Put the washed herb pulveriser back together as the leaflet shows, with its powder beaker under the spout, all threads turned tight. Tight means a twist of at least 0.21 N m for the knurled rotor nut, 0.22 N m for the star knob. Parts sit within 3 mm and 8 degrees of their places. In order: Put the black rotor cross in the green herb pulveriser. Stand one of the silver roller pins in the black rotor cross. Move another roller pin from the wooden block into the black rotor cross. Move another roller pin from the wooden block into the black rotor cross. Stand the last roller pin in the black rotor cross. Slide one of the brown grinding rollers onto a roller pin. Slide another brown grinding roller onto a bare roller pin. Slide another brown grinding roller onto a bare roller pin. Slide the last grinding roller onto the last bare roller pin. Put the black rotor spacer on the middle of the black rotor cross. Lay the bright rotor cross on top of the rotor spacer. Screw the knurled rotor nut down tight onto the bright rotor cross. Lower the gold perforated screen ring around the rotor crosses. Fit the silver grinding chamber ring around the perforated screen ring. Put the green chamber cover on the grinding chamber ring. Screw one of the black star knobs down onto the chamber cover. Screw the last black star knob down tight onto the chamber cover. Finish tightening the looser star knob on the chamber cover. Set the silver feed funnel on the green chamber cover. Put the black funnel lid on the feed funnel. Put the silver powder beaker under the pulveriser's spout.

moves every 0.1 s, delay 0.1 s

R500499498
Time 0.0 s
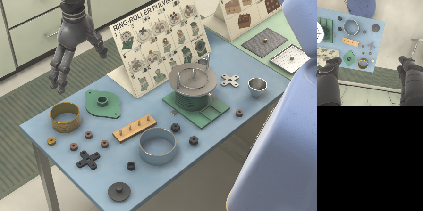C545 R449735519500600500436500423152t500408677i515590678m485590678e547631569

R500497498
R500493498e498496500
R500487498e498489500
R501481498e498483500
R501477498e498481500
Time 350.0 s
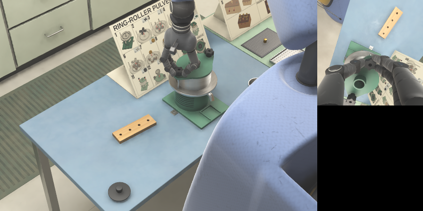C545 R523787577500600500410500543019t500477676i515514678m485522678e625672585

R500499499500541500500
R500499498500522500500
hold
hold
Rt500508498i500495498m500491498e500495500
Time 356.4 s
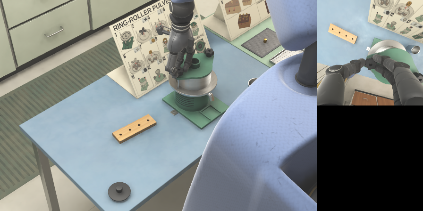C545 R523787577500600500557500582021t500476676i515516678m485523678e616645582

R500498499500547500500t500509497i500493497m500492497
R501498499500548500500t500510496i500493497m500491497
R501498499501548500500e506512502
R501498498501548500500t500511496i500493497m500490497
R501498498500548500500e504509501
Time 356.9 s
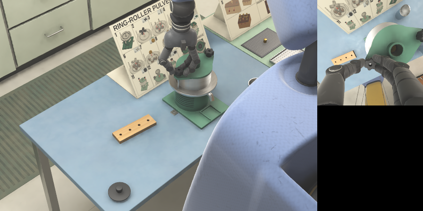C545 R523787578500600500599500517019t500477676i515515678m485523678e620653583

R501498498500549500500
R501498498500548500500
R501498498500546500500e506512502
R501498498500545500500e500501500
R500498498500546500500
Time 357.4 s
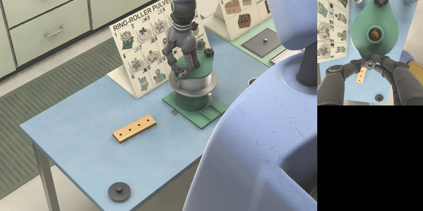C545 R524787578500600500574500433019t500477676i515515677m485523678e622658584

R500498497500548500500
R500498498500549500500e503509501
R500498498500548500500
R500498497500548500500
R500498497500549500500e504511501
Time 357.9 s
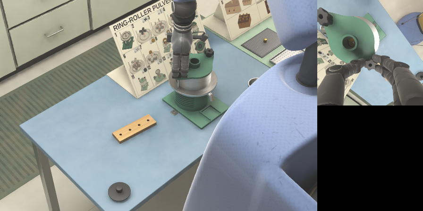C545 R524787577500600500485500401019t500477676i515515677m485523678e624660584

R500498497500549500500
R499498498500548500500e503510501
R499498498500548500500
R499498498500548500500e503509501
R499498498500549500500
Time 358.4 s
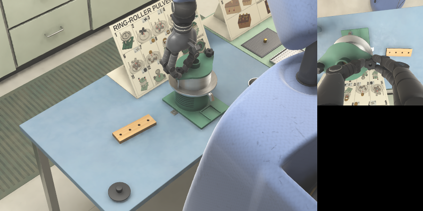C545 R524787577500600500417500445019t500477676i515515677m485523678e625666585

R499498498500549500500e501508500
R499498498500548500500
R499498498500548500500
R499498499500549500500e503508501
R499498499500549500500
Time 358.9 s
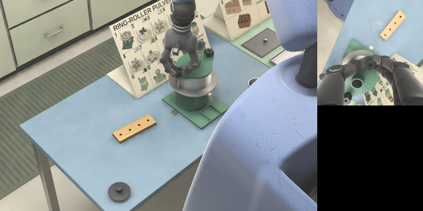C545 R523787577500600500409500541019t500477676i515515677m485523678e626670585

R499498499500548500500e500508500
R499498499500541500500i500494498m500489496
R500498499500522500500
hold
hold
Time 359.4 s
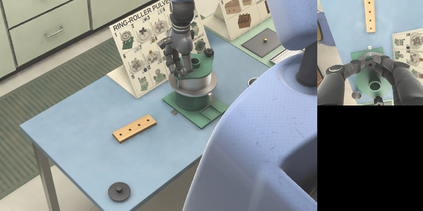C545 R523787577500600500453500588019t500477676i515515677m485523678e626673585

R500498498500499500500t500509497i500495498m500491497e500494500
R500498498500497500500t500504499i500498499m500496499e500491500
R500498499500495500500t500499500i500501500m500501500e501494500
R501498499500492500500t500498500i500502500m500502500
R501498499500484500500t500497500i500503500m500503500
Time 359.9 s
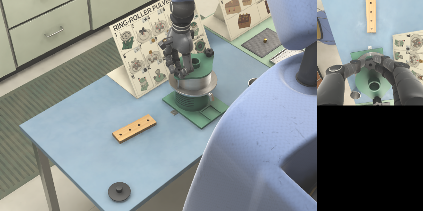C545 R523787577500600500449500586021t500476676i515516678m485524678e625671585

R501498498500475500500t500496500i500504500m500504500
R501498498500464500500t500491500i500515500m500507500e498495499
R500498498501456500500t500491500i500516500m500505500
R500498498501453500500t500496500i500512500e500493500
R501498499500452500500i500504500
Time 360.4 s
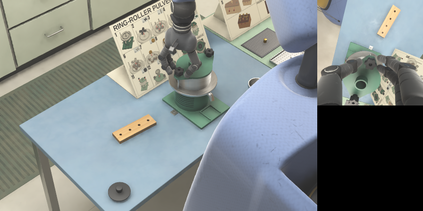C545 R523787577500600500412500548040t500467676i515529678m485530678e625668585

R501499499500452500500i500499500m500501500e498493499
R501500499500452500500
R501497500500452500500
R500497500500453500500e497492499
R500499499501453500500
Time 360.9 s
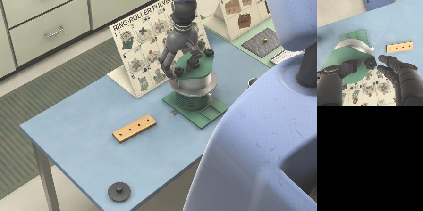C545 R524787577500600500408499460042t500467676i515532678m485532678e625664584

R500499499501452500500
R500498499500452500500e496492499
R500498500500453500500
R499498500501453500500
R500499499501452500500e495491499
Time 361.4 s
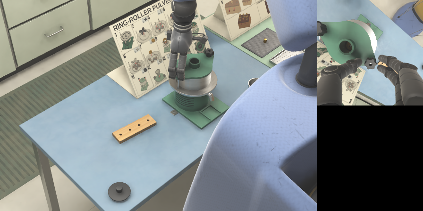C545 R524787578500600500483500401042t500467676i515532678m485532678e623659584

R499498500500452500500
R499498500500452500500
R499499499500453500500e496493499
R499499498500453500500
R498498498501452500500
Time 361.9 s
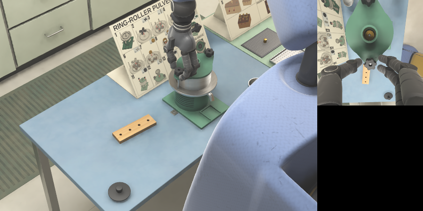C545 R524787578500600500567500426042t500467676i515532678m485532678e621653583

R499498499501452500500e494490498
R499498499500452500500
R499498498500452500500
R498499498500453500500e493490498
R499499498500453500500
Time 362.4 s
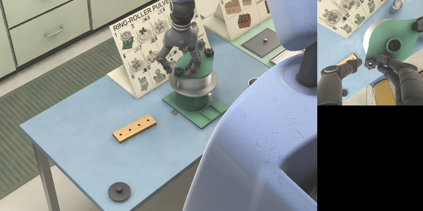C545 R523787578500600500600500508042t500467676i515532678m485532678e617648582

R499498498500452500500
R500498497500452500500e495490498
R500498497500453500500
R499498497500456500500
R500499498500472500500
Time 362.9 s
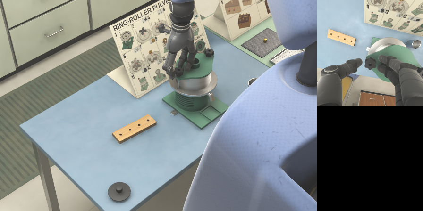C545 R523787577500600500556500583042t500467676i515532678m485532678e613641581

hold
hold
hold
hold
Rt500504500i500496500m500496500
Ri500495500m500495500
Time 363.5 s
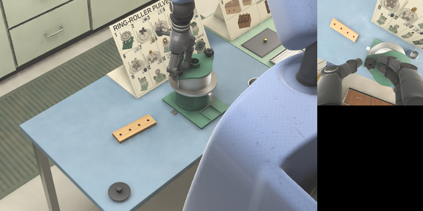C545 R523787578500600500541500591042t500467676i515532678m485532678e613640580

Rt500505500i500495500m500495500
Rt500504500i500495500m500495500
Rt500504500i500495500m500495500
Rt500504500i500495500m500495500
Rt500504500i500495500m500495500
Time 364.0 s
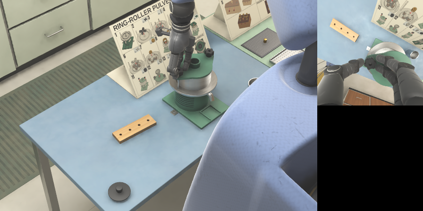C545 R523787577500600500542500591029t500473676i515525678m485525678e613640580

Rt500499500i500495500m500499500
Ri500495500
Ri500495500
Ri500495500
Ri500495500
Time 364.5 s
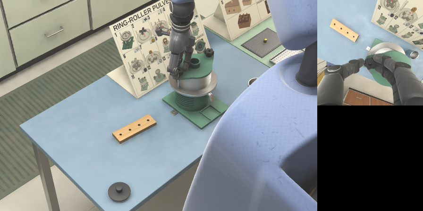C545 R523787578500600500542500591025t500473677i515519678m485523678e613640580

Ri500498500
Rt500507498i500495498m500494498
Rt500515495i500489495m500488496
Rt500522492i500483493m500483494
R499498498500502500500t500518493i500486494m500485495
R499498498500511500500t500514495i500488495m500487496e506511503
R499498498500523500500
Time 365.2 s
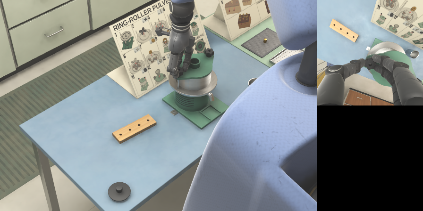C545 R523787578500600500543500590019t500476676i515515678m485522678e613640580

R500498498500536500500t500516494i500487494m500484494
R500498498500544500500t500518493i500485494m500482494
R500498499500548500500t500520492i500484493m500480493e507513503
R500498498500549501500
R500498498501549501500
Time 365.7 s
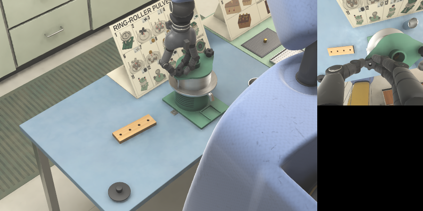C545 R523787578500600500590500544018t500477676i515514677m485522678e616647582

R500498498500549500500e504511502
R500498498500549500500
R500498498500549500500
R500498498500549500500
R500498498500550500500e506512502
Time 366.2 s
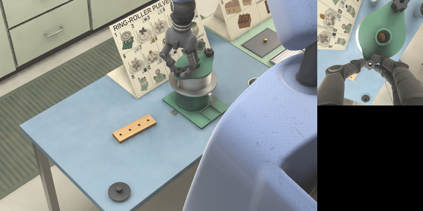C545 R524787578500600500585500447018t500477676i515514677m485522678e620653583

R500498498500550500500
R499498498501549500500e503509501
R499498498501548500500
R499498498500548500500
R499498498500549500500e506512502
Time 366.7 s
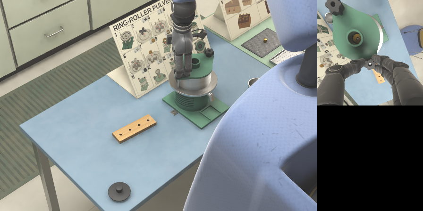C545 R524787578500600500509500400018t500477676i515513677m485522678e622658584

R499498498500549500500
R499498498500548500500e503509501
R499498498501548500500
R499498498501549500500e503510501
R499498498500549500500
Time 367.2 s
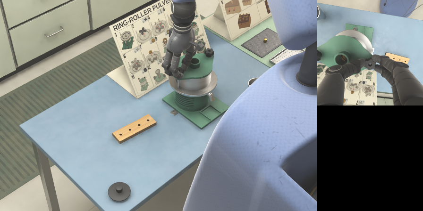C545 R524787577500600501426500433018t500477676i515513677m485522678e624663585

R499498498500548500500e503509501
R499498498500548500500
R499498498500549500500e500508500
R499498498500547500500i500486494m500480492e500505500
R499498498500538500500e499495500
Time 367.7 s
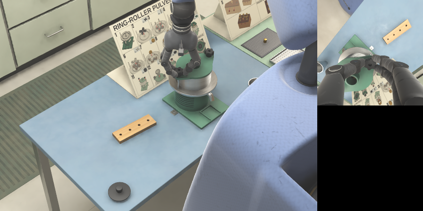C545 R523787577500600500402500518018t500477676i515513677m485522678e625668585

R499498498500528500500e495483499
R499498498500524500500
R499498498500523500500t500518493i500488495m500482493e501499500
R500498498500523500500t500514495i500490497m500484495
R500498498500523500500t500516494i500489496m500483494
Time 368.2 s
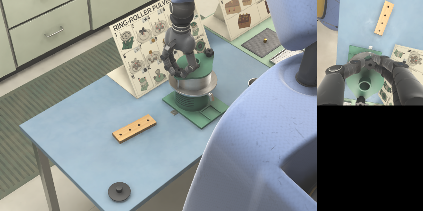C545 R523787577500600500424500565018t500477676i515513677m485522678e623664585

R499498498500523500500t500519493i500487495m500481493
R499498498500521500500t500520492i500486494m500480492e500503500
R500498498499513500500
Rt500517493i500488495m500481493
Rt500514495i500490496m500484494
